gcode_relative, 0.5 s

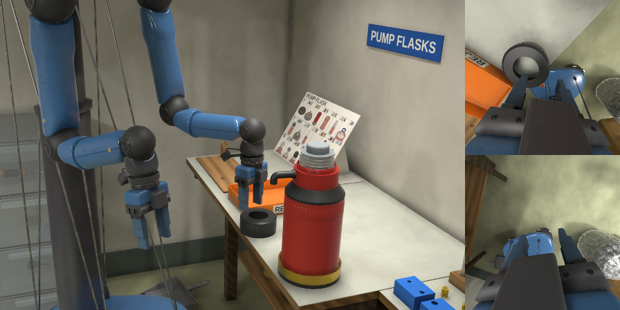R 412 -304 164, 17 -3 -99, -15 -99 0, 60. L 468 113 96, 0 0 -100, -26 -97 0, 54. Base. Camera 1029 -1181 735, -41 85 -33, 90 44 2

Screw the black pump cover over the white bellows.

T2 G91 G1 X0.0 Y-1.5 Z-44.6
